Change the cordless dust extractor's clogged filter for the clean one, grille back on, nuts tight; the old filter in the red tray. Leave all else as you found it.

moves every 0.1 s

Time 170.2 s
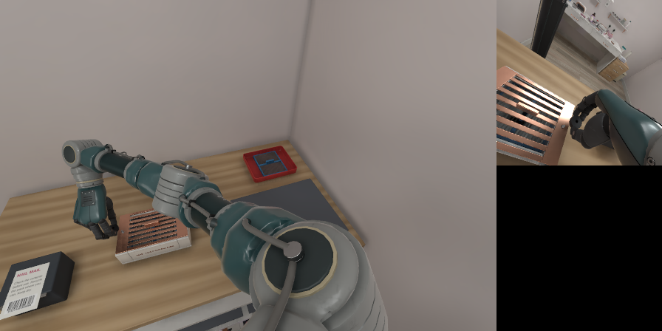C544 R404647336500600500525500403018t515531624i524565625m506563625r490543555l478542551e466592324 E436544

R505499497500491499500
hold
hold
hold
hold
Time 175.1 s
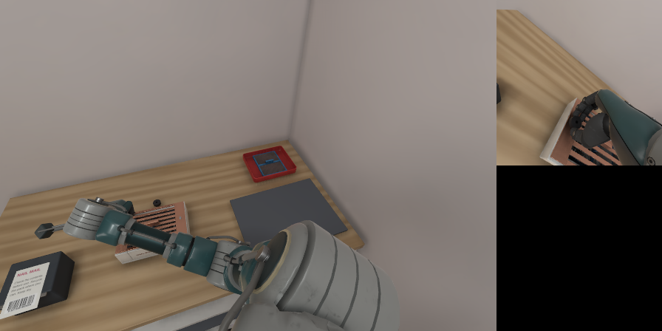C544 R406653339499600499478501598018t514530624i523563625m506562625r490543555l478542551e492630302 E436544

R499500497502557499500
R499499497501539499500
hold
Rt506513496
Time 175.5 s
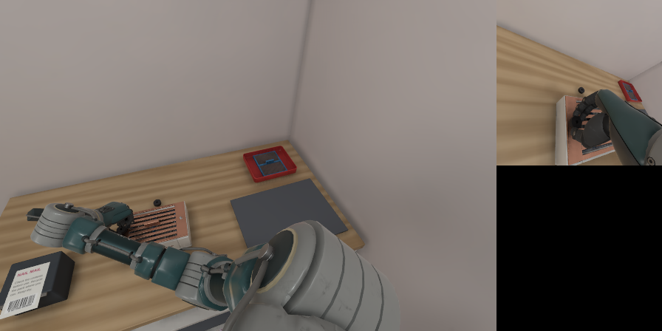C544 R406653339500600500522500597018t513530624i523564625m506562625r490543555l478542551e479627294 E436544

hold
Rt504511497i499494498m500496498
Rt501504499i500497499m500499499
R500498499500498500500t499500500i499500500m500501500
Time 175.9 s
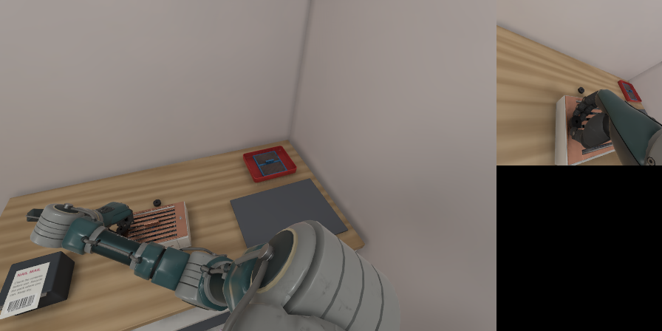C544 R406653339500600500522500598019t514530624i524565625m506563625r490543555l478542551e478627294 E436544

R500497499500495500500t499499500i500501500m500501500
R500497499500490500500t499498500i500502500m500502500e509501508
R500498499500474500500t500498500i500502500m500503500
R501500499500456500500t500494500i500505500m500506500r500499501l500500501
